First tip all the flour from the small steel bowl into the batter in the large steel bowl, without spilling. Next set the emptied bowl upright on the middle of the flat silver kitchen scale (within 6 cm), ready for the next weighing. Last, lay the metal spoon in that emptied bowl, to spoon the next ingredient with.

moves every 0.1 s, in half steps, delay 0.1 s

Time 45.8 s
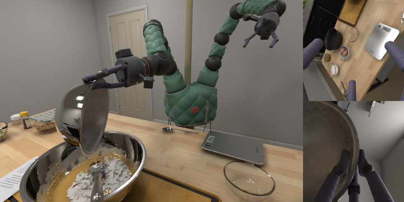C517 R464516345428512432541428444015e504472466 L613495427439558446458534584102e648441546

R610528560498500430500
R622534563498502430500
R628538565498502430500
R630540567498500430500
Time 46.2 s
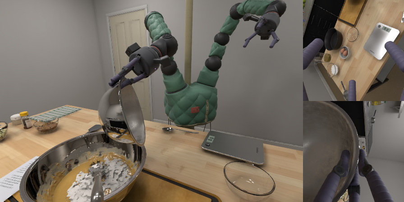C517 R480520354440541431507417445015e506461476 L613495426439558446458534584102e648441546

R632540567498500428500
R632540567498500428500
R632542565498500430500
R630546563498500434500
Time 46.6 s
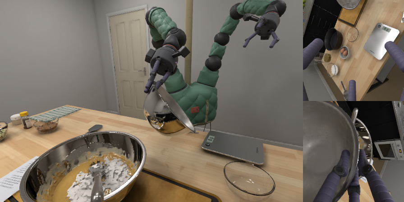C517 R502527365462561431472421446015e507454486 L613495427439558446458534584102e648441546

R628556559499500440500
R623564557499500446500
R619576551499500454500
R617584549500500458500
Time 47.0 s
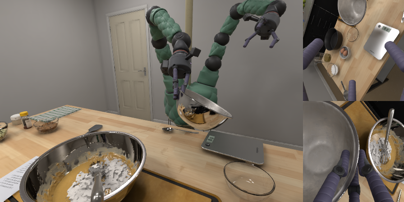C517 R524537375486570430445436447015e508452491 L613495427439558446458534584102e648441545

R615590548500500462500
R613592546500498464500
R609590542498498468500e534572506
R602590540498498468500
